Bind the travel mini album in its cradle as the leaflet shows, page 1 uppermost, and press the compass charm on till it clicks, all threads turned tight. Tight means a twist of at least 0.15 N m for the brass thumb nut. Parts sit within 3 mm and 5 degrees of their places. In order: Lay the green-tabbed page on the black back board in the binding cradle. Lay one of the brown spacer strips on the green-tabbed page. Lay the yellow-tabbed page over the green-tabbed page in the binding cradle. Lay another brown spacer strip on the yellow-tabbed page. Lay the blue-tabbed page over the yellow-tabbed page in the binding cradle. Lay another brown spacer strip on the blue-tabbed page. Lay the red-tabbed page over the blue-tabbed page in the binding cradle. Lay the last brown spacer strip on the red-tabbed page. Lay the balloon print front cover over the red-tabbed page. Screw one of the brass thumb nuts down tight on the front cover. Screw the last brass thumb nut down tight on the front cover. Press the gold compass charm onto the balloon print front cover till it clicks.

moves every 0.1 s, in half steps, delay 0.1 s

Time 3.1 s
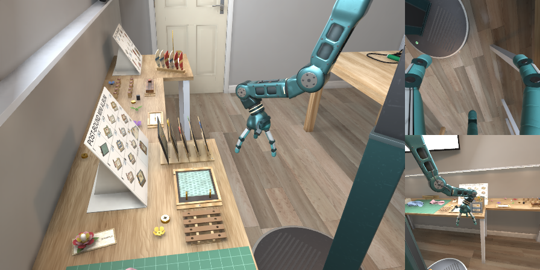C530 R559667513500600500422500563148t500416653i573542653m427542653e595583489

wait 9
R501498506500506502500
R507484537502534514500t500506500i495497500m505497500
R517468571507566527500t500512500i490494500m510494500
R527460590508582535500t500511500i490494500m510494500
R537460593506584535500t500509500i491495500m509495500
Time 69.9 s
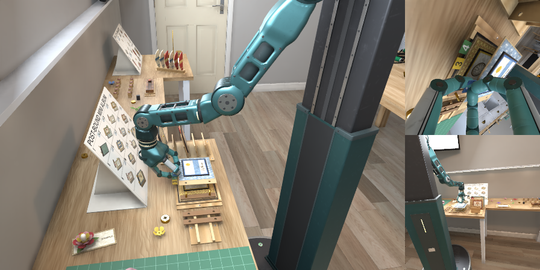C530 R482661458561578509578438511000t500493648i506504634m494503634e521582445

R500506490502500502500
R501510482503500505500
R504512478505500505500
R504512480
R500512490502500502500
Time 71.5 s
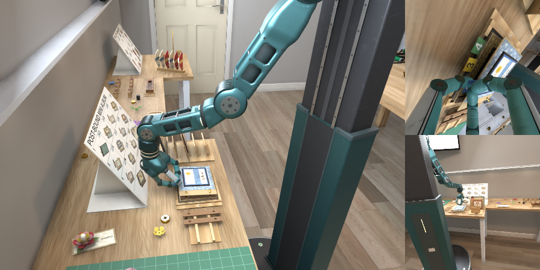C530 R482668454558581511580441509000t500493648i506504634m494503634e522583443

R500500500
hold
hold
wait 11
Rt500500488i501501502m498501502
Rt500490488i507504503m493504503
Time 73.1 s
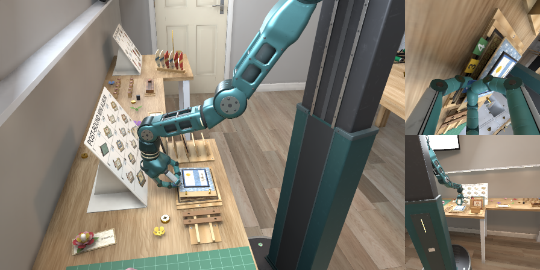C530 R482669454557581511581442509000t500493648i506504634m494503634e522583443

Rt500485486i512507503m488507503
Rt500482485i518510502m482510503
R498500500t500484490i517510501m481511502
Rt500493500i508505500m490506501
Rt500502506i502501500m498501500
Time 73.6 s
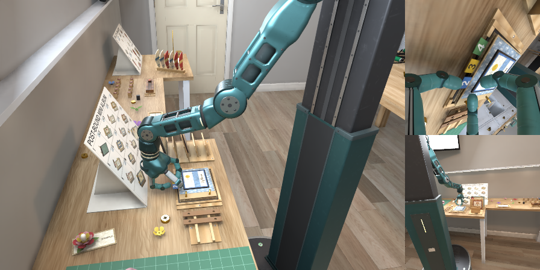C530 R482669454557581511581442509038t500470629i522513636m477513637e522583443

R496500499t500505506i498499500m502499500
R494498499t500504504
Rm502499500
hold
hold
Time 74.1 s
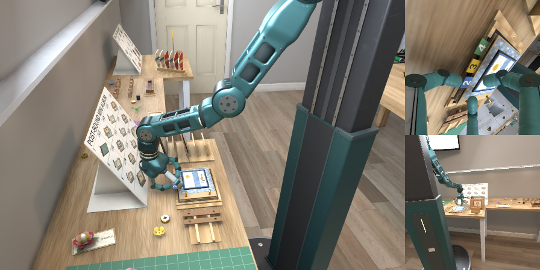C530 R481669454557581511581442509039t500473637i524514637m476514637e521582443

hold
R494484499t500496500i504502500m496502500
R489466494500496502500t500492504i509505506m491505506
R505458474493478507500t500488511i511507512m489507512
R529458454484458509500t500485515i510506513m490506513
R541466445479446512500i508505509m491505509
